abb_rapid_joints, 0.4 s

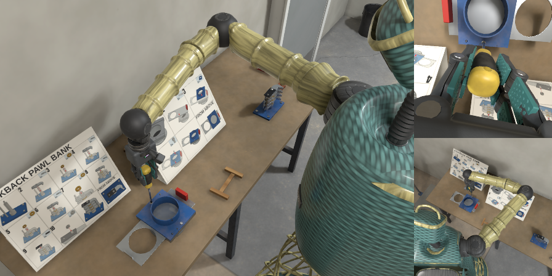R joints 92 46 82 115 -91 -84 111, 660 -136 1087, 0 0 -100, 66 75 0, 31. Torso joints 815. Base. Camera 377 541 2028, 8 -67 -74, -99 -12 0
MoveAbsJ [92.1,45.8,82.2,115.3,-91.2,-83.6,110.7], vmax, fine, tool0;
g_MoveTo 30.9;
Set_torso [814.7];
Set_base [0.0,0.0,0.0];

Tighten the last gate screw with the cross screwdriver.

MoveAbsJ [94.1,45.8,80.3,115.7,-90.3,-82.7,140.4], vmax, fine, tool0;
g_MoveTo 9.9;
Set_base [0.1,0.0,0.0];
